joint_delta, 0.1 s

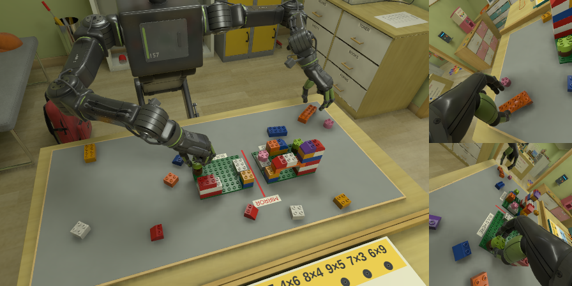R joints 82 20 -76 68 105 -71 -46, 543 -10 66, -1 -1 -100, 0 100 -1, 24, tips 15 28 124, 24 67 125, 6 67 125, -10 42 56, -22 42 51. L joints 123 95 -121 122 54 -75 64, 404 472 71, 2 3 -100, -83 -55 -3, 48, tips 15 -15 124, 24 -78 125, 6 -78 125, -10 -41 66, -21 -39 59. Torso joints 306. Base. Camera 1051 -123 673, -66 22 -71, 31 95 1

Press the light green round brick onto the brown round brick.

R500502501500500499499485t502525491i498486496m500486494r500500500l501500500 L498497500501499500504501t500500500i500500500m500499500r500500500l500500500 B500500500
